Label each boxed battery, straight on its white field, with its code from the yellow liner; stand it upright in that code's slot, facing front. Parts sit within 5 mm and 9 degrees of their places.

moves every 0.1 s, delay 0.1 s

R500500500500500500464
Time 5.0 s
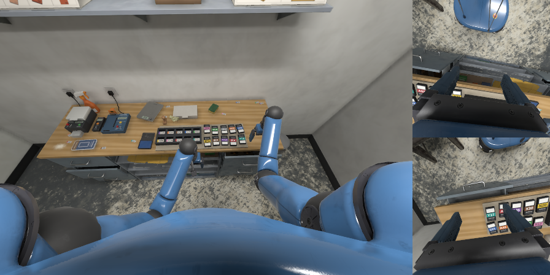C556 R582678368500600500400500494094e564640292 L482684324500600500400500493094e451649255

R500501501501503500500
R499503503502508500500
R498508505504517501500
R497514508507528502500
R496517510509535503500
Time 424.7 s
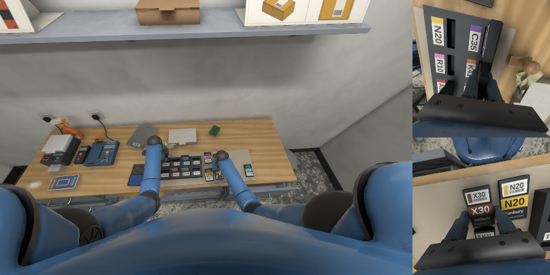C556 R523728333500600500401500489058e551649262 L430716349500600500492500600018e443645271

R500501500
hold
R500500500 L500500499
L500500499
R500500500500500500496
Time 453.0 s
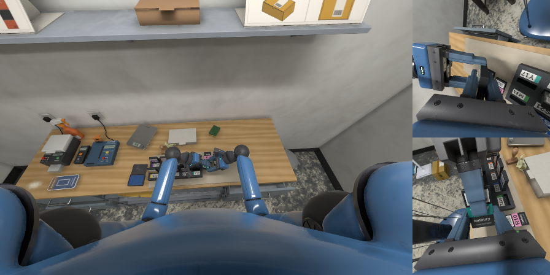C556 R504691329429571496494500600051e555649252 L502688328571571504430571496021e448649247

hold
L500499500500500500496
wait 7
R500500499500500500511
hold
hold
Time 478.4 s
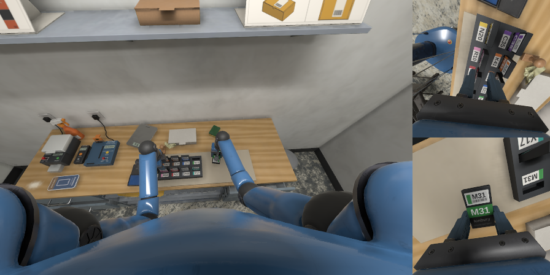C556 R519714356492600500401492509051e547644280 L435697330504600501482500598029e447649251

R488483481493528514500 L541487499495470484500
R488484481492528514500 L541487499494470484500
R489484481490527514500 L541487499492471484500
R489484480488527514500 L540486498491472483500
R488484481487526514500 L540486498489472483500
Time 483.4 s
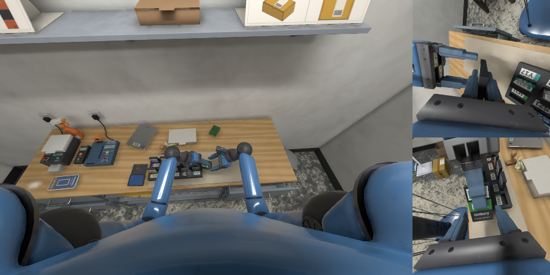C556 R508686330431572496491497600061e555649253 L501687329570571505429570496018e448649248

R527497500518483489500 L489496509511513510500
R525505500522478486500 L489499513515519513500
R524507501522476485500 L489502515516522515500
R523508501521475484500 L489503516515524515500
R523508500519474483500 L490502516514525515500
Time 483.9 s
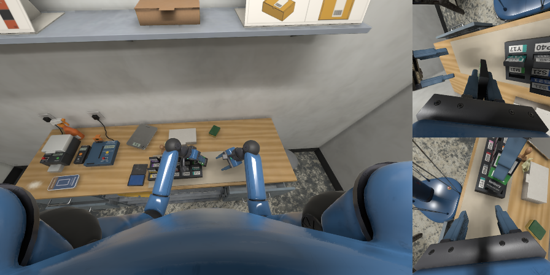C556 R521685330447585502458471586061e555649250 L496686335557582504421553529018e449649254

R523507500517474483500 L490502515513525516500
R524506501516473483500 L489502515512526516500
R524507500515472482500 L489501515510527515500
R523507500513472481500 L489501515508528515500
R523506500511472481500 L489501516506528515500
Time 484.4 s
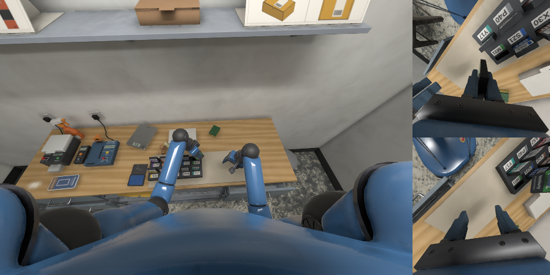C556 R536690331476596512411473536061e555649246 L489687344529596502440517579018e452647266

R522505501509473482500 L489501516505528515500
R518504500506478484500 L490505515504528515500
R513503500504485489500 L491512514502527516500
R507502500502491494500 L492520511500521514500
L496528506500511510500
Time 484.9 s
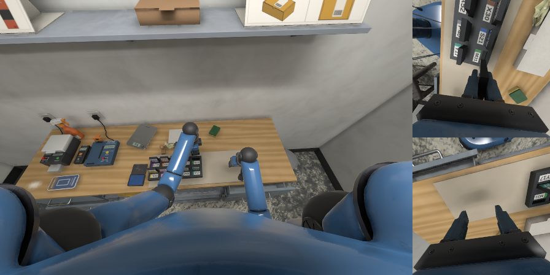C556 R546692331496598520400498494061e556649241 L483691352501600500486501599018e457643277

L499532501500503507500
L501532499500500505500
L501526500500500504500
L500517500
L501509500501500501500
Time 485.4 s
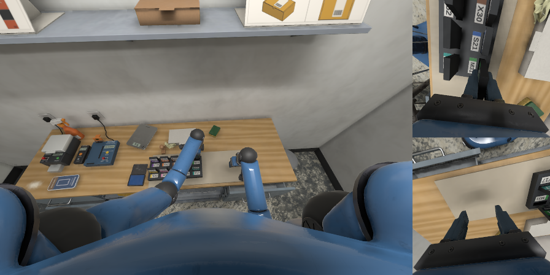C556 R546692331497598520400499493061e556649241 L483707353489599499492500600018e461642280

hold
L500500499
hold
hold
L500502500
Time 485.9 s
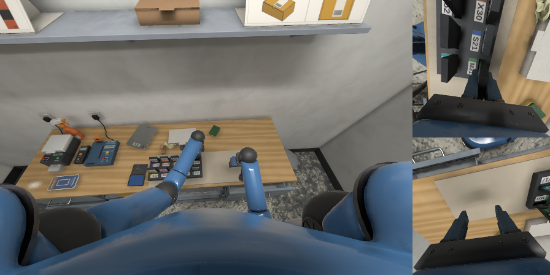C556 R546692331497598520400499493061e556649241 L483709353488599500492499600018e461642280

L500505499
L500506499
L501505499
L502503500
L503501500
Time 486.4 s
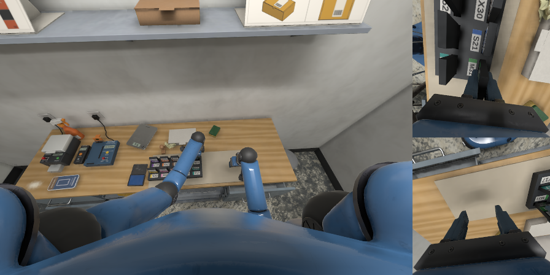C556 R546692331497598520400499493061e556649241 L483712353488599500492500600018e461642280

L503501500499500499500
L502501500500500498500
L500502500500500495500
L498503500500500493500
L498503500501500493500
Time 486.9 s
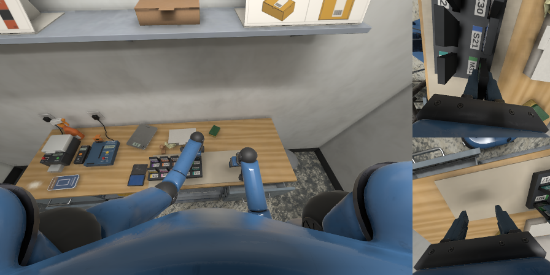C556 R546692331497598520400499493061e556649241 L484713353492600499492500600018e460642280

L498502500501500495500
L499500500
L500499499500500499500
hold
L500500500
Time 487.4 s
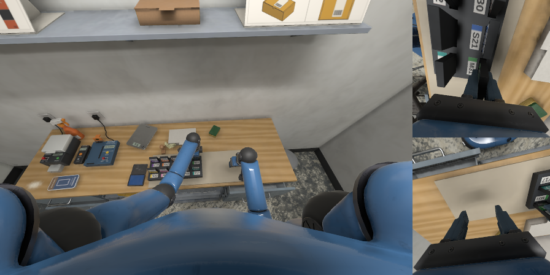C556 R546692331497598520400499493061e556649241 L483714353500600500492500600018e458643278

hold
L499502500
L498504500
L498506499
L499508500
L499507500
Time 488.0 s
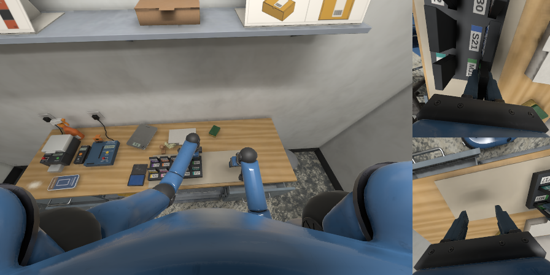C556 R546692331497598520400499493061e556649241 L483715353500600500492500600018e458643278

L500504500500500500511
hold
L500500500
hold
hold
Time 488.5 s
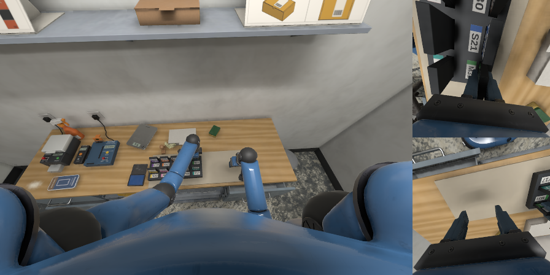C556 R546692331497598520400499493061e556649241 L483718353500600500492500600018e458642279

hold
L500499499
L500495499
L500488500
L500477500
L500468500
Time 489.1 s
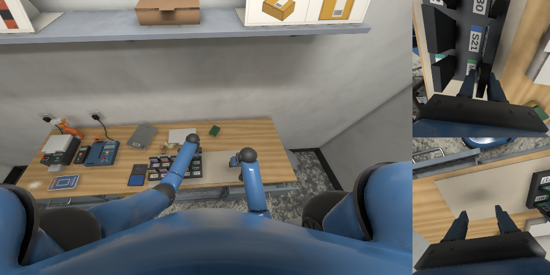C556 R546692331497598520400499493061e556649241 L483715353500600500492500600029e458643278

L500462500
L498461498501498500500
L492466493504490500500
L485473486507482500500
L479483481510476499500
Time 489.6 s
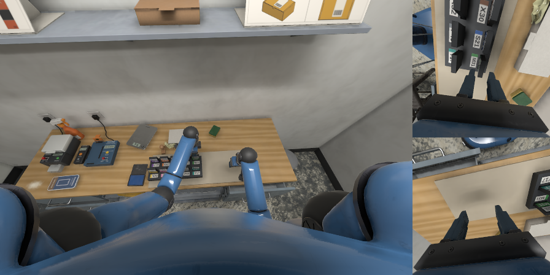C556 R546692331497598520400499493061e556649241 L481696352500600503486497599029e456644274

R500499499 L475492478513472498500
L474496477513470496500
L475496478513471494500
L476495479513472493500
L476495478513472492500
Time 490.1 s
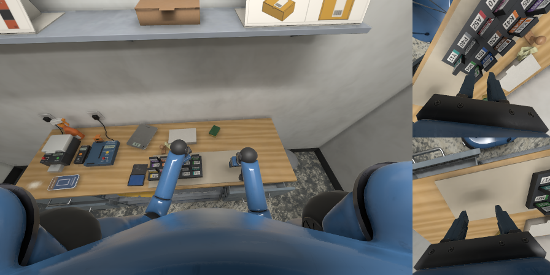C556 R546692331497598520400499493061e557649241 L469690340499597526439479576029e449649250

L475495478514472491500
L475495478514473490500
L475495477514474488500
L476494478514475486500
L477494479513477486500
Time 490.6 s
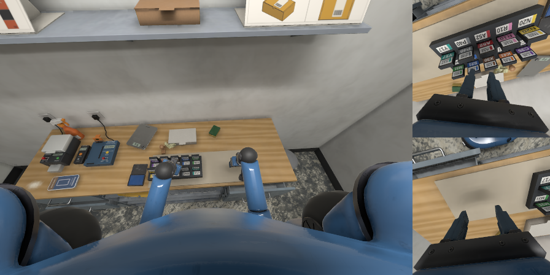C556 R546692331497598520400499493061e556649241 L455687328497587549406480528029e443646221

L479495481512479487500
L485496486509485490500
L491498491505491494500
L496499497502496497500
L499500500501499499500
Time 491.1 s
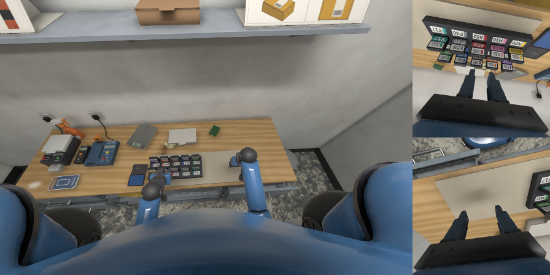C556 R546692331497598520400499493061e556649241 L445685319495577564400499493029e447638202

hold
R500500500
hold
hold
hold
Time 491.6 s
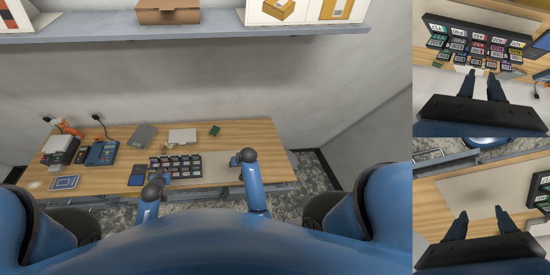C556 R546692331497598520400499493061e556648241 L445685319495577564400500492029e447638201

hold
hold
hold
hold
hold
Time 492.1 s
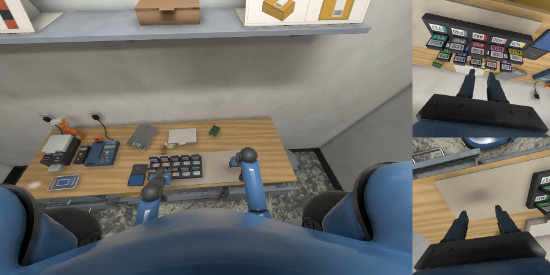C556 R546692331497598520400499493061e556649241 L445685319495577564400500493029e447638201

done
